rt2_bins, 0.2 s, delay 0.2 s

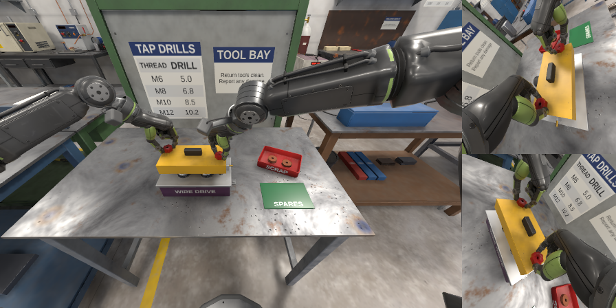R 480 37 1002, 0 1 -100, 79 62 1, 10, tips 10 30 123, 16 67 125, 7 44 65, -9 41 58, -21 41 53. L 515 213 1003, 1 -1 -100, -55 84 -1, 11, tips 19 -30 124, 15 -67 125, 7 -45 63, -10 -41 57, -22 -41 52. Base. Head 0 40. Camera 106 2 1318, 77 0 -64, 0 -100 0

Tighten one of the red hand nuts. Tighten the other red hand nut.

0 128 128 128 127 128 117 255 130 128 128 128 128 128 128 128 128 128 128 128 128 128 128 128 128 129 128 126 116 254 127 128 129 128 128 128 128 128 128 128 128 128 128 128 128 128 128 128 128 128
